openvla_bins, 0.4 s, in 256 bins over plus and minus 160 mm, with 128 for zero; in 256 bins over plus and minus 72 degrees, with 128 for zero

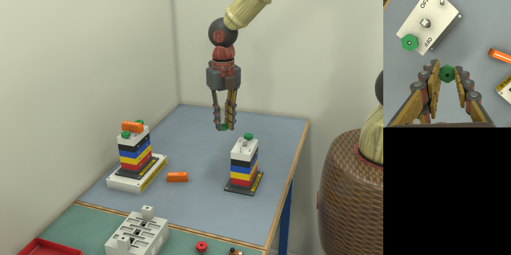R 99 -14 1187, 5 89 46, -93 21 -30, 23. Camera 705, -5 -89 -45

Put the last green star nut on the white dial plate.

155 147 67 126 93 110 26
